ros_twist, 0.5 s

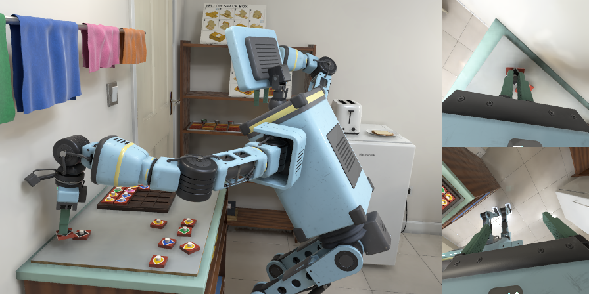R 311 -300 1133, 0 0 -100, 0 -100 0, 110. L 465 724 922, 12 12 -98, 73 -68 1, 10. Base. Camera -266 1342 1392, 41 -87 -27, -90 -43 3

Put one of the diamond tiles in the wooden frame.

right_twist: {linear: {x: 0.000, y: 0.000, z: 0.000}, angular: {x: 0.00, y: 0.00, z: 0.00}}
right_gripper: {position: 0.110}
left_twist: {linear: {x: 0.017, y: -0.258, z: 0.022}, angular: {x: 0.00, y: 0.00, z: -0.44}}
left_gripper: {position: 0.000}
cmd_vel: {linear: {x: 0.000, y: 0.000}, angular: {z: 0.000}}
